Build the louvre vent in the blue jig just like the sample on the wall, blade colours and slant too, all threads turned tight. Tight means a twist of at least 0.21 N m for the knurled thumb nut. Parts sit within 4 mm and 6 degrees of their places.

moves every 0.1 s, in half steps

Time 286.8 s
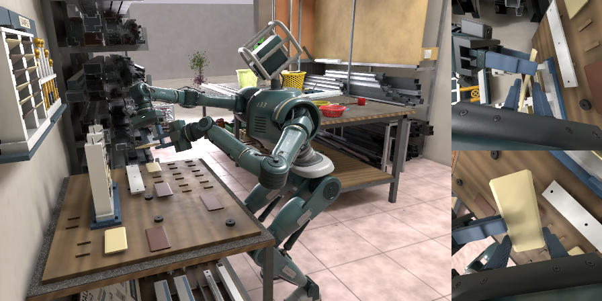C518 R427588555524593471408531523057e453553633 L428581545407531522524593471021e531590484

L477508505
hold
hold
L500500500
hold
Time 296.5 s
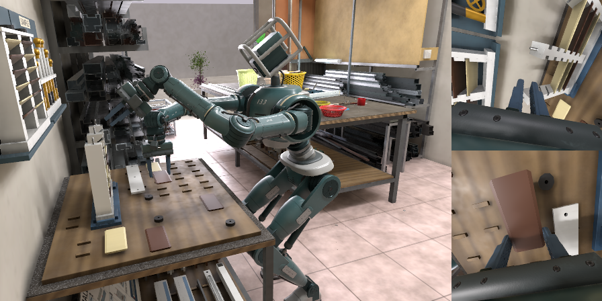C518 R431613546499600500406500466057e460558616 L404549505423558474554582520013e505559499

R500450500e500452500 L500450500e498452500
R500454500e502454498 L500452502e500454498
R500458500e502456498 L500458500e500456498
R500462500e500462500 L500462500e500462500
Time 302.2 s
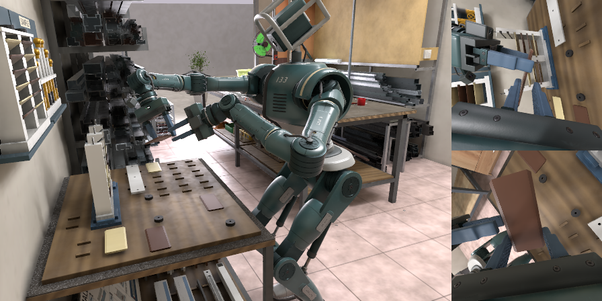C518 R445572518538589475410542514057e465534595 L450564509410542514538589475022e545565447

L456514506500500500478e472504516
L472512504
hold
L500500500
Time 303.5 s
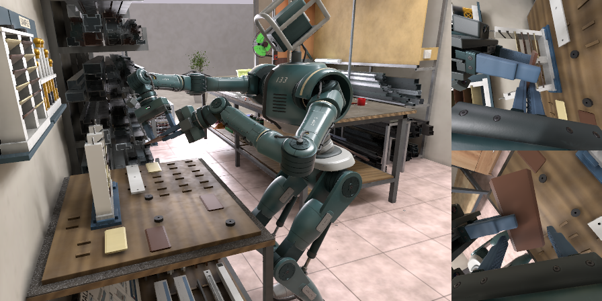C518 R445572519537589475410542514074e465534595 L444566510410542514538589475004e541566449

R493482505
R486466514 L496500499500498500500
R478456540 L479504497502490498500
R473454567 L456510492505480495500
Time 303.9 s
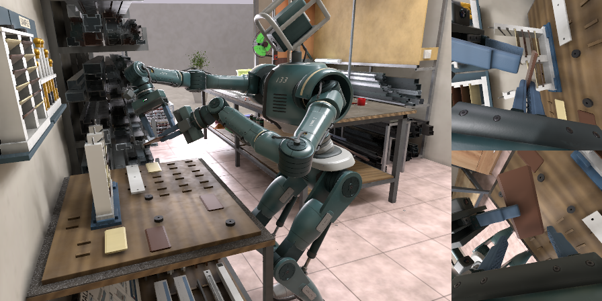C518 R442565524537589475410542515074e465531596 L441567509410543511540589477004e540566450

R476464597 L421518487511464490500
R486478611 L394524481516448485500e408504578
R509496600500500500500 L382528481518442485500e397492598
R533506572 L386526480518442485500e404484605
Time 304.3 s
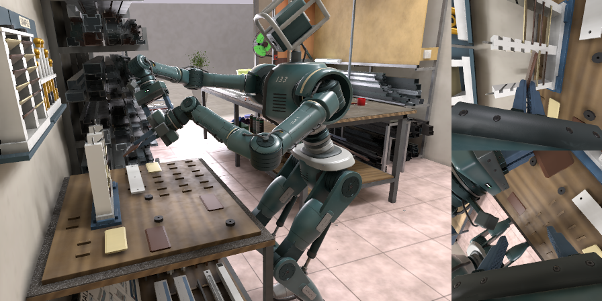C518 R441562544537589474410541515074e461530617 L420572506416552485552585504004e523567465

R540512524 L411522485514454488500e427482592
R531512491 L440514491509468493500
R517508481 L471506494504484497500
R507504491
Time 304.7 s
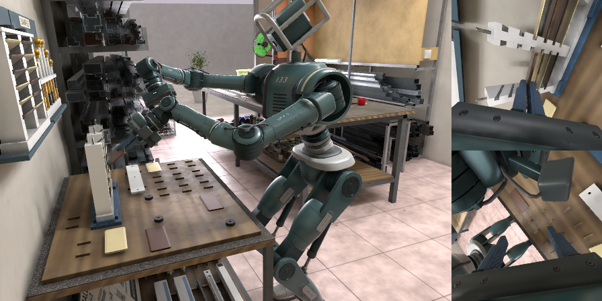C518 R446564544537589474410542514074e461532623 L409574504423557472554582520004e512564479

hold
hold
L494506499502502500500
L488510498
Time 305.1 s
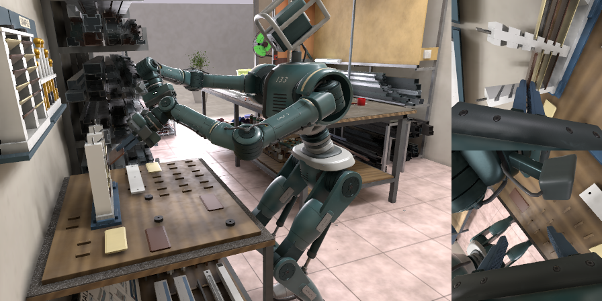C518 R446564544537589474410542514074e461532622 L408575504423557473554582520004e512564479

L481512497
L477514495500502500500e494486503
L473518494e494480501
L470520490e491486509
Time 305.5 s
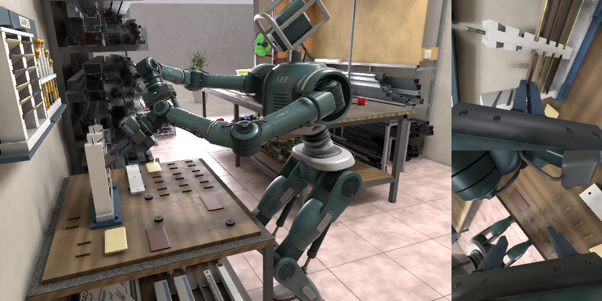C518 R446564544537589474410542514074e461532622 L403578502422557474554582519004e510562480

L468526489e490496518
R500500500 L466526487
L470524490
L479516493e492490515
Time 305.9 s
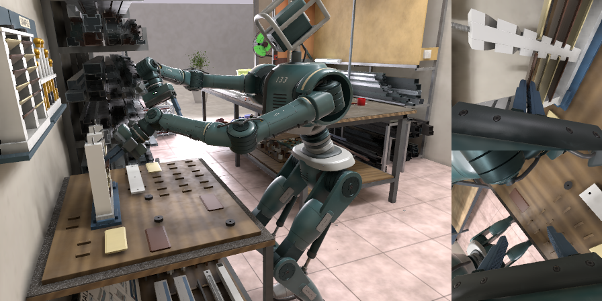C518 R446564544537589474410542514074e461532622 L396583500422557474554582519004e508561485

L490508498e497490505
hold
hold
hold
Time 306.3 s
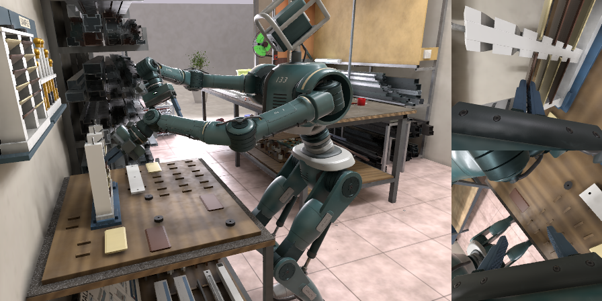C518 R446564544537589474410542514074e461532622 L396584500422557474554582519004e507560485

R503520506501498504500 L500500500500500500510
R504548516501492508500 L500500500500500500509
R506588525502486516500
R511616531503482520500 L504498501
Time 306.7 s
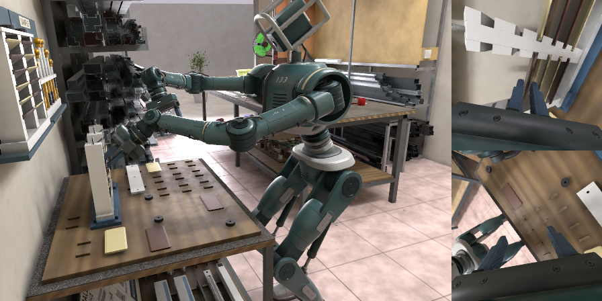C518 R448576548532592478406534508074e461536626 L396584500422557474554582519013e507560485

R520632525505478523500 L519486505
R530632512507476523500 L531472507
R545622489507476523500 L541448504
R556610466507476523500e499532466 L544428494
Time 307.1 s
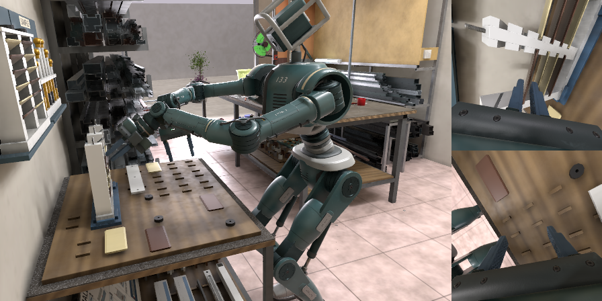C518 R455603549519597487402519493074e462546630 L403576501422557474554582519013e510560480

R567582435509474523500e496514432 L535404475
R574552414509474523500e499510397 L524396460
R574520400511476521500e506498380 L515412461
R570500399511478519500 L508438475
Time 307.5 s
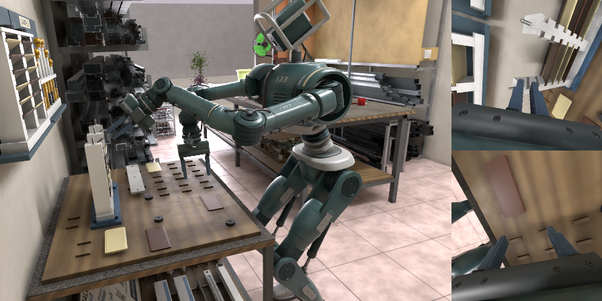C518 R470612531506600496403504476074e462548611 L408557494422557474554582519013e512552473

R552490417508482515500 L504472487
R536490444503488510500
R516492473501494504500
R505498491500498502500
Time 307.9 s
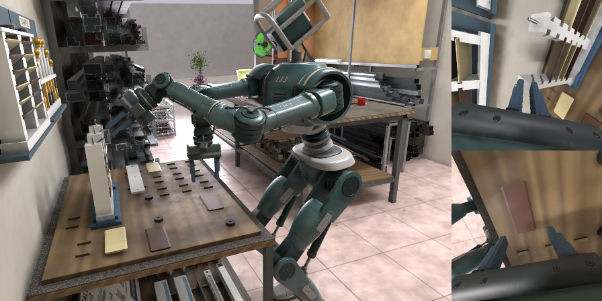C518 R477610521500600499405499468074e465546595 L408555493422557474554582519013e512550472

hold
R500500500
R500502500 L500500500
R502514502
R505530503
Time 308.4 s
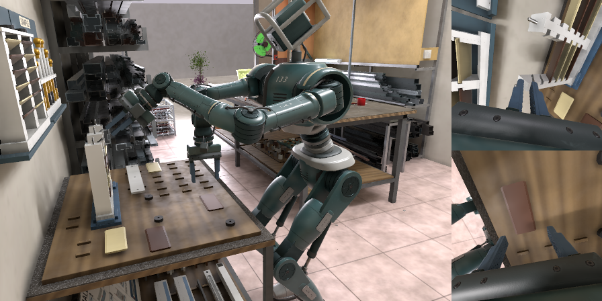C518 R477611521499600499405499468074e466547595 L408555493422557474554582519013e512550472

R507546503502498498500
R507556503
R505560503
R504558501
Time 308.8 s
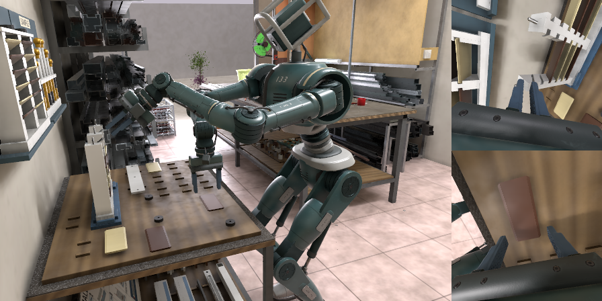C518 R478622522500600500405500467074e467552594 L408555493422557474554582519013e512550472

R502544500
R500530500
R498514500
hold
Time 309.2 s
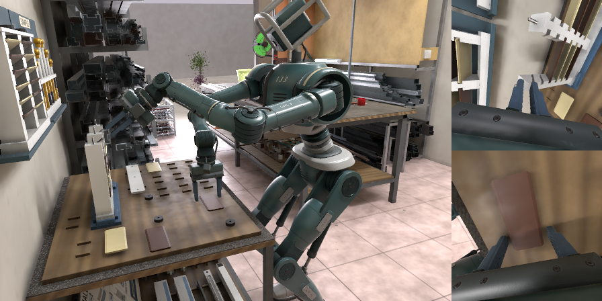C518 R478628521500600500405500467074e467556594 L408555493422557474554582519013e512550472

R500504500500500500480
hold
hold
R498504500
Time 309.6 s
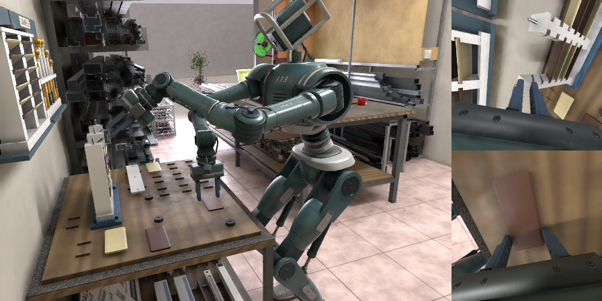C518 R479628521500600500405500467058e468556594 L408555493422557474554582519013e512550472

hold
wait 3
R498484500
R496462503500502498500
R488432516495510491500
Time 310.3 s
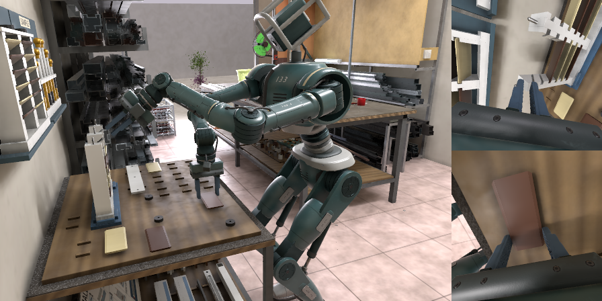C518 R478625522500600500405500468057e467554594 L408555493422557474554582519013e512550472

R474416532491522481500 L502500502500502500509
R450410542487532470500 L518504513498508500500
R429412541486538462500 L540512526496516501500
R412418535486540458500 L571526546494528501500
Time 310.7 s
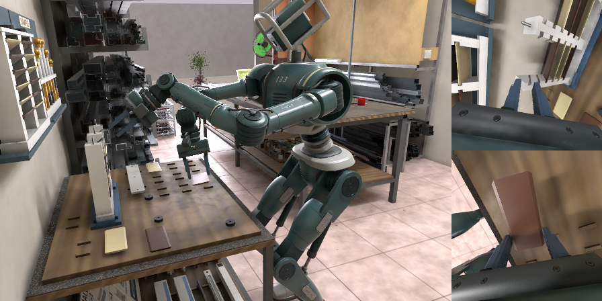C518 R469608529518598490402517487057e462549609 L412556496421557478555582515022e514552469

R405422528488540457500 L594540563492538501500
R398430521492538457500 L606552573490544501500e559540445
R399438513496534458500 L607558579488546502500
R420454506497524468500 L605562580490546501500
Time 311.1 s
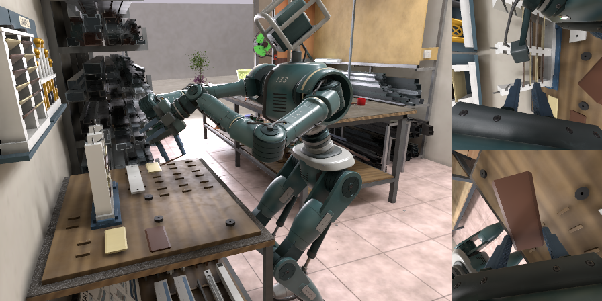C518 R448593534543587476412546512057e462547612 L432565510416555498555583493022e526560459

R446470502499516478500 L596564575490544501500
R474488500501508490500 L567556557492538499500e539524478
L536544537494528499500e524510486
L513524518496516501500
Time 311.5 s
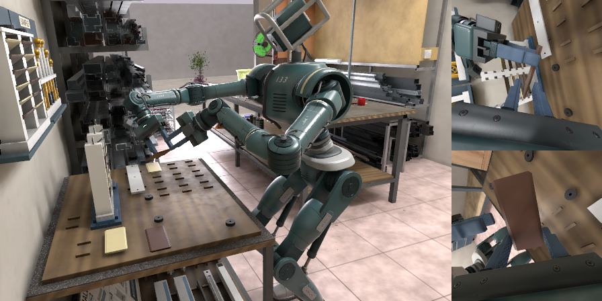C518 R441589534550582472419555518057e462546606 L447577522418555516550583474022e534566454

hold
hold
R500500500
hold
hold
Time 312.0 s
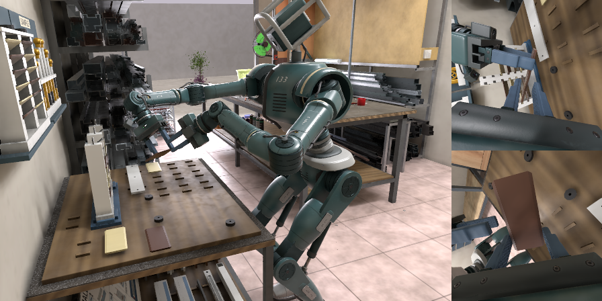C518 R441589534549582472418555518057e462546606 L447578523418554518549583472022e534566454

L486514502
L471526506498498498500
L461532510
L463526510498500498478
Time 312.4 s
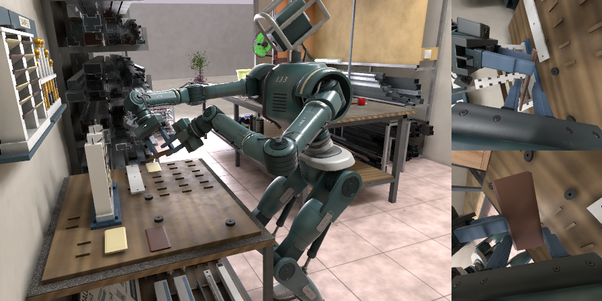C518 R441589534549582472418555518057e462546606 L441583524418555517550582471022e532568457

L479518505500500500500
hold
hold
hold
